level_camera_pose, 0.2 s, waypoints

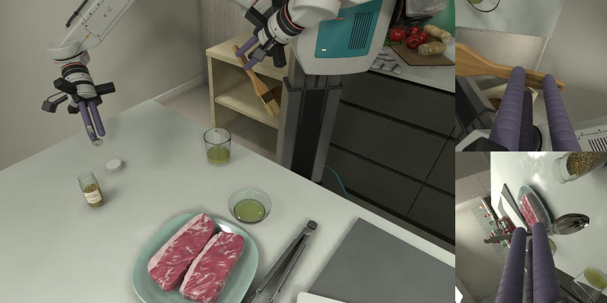R -328 429 599, 38 53 -76, -65 74 19, 12. L 40 316 757, -53 69 48, -78 -62 3, 27. Camera 620, -1 63 77, 100 2 0
R418607400538553424435574519012 L510579439447569548422438503027

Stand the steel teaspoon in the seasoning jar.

R415607394542543420439579510007 L500577440436563544427432490000
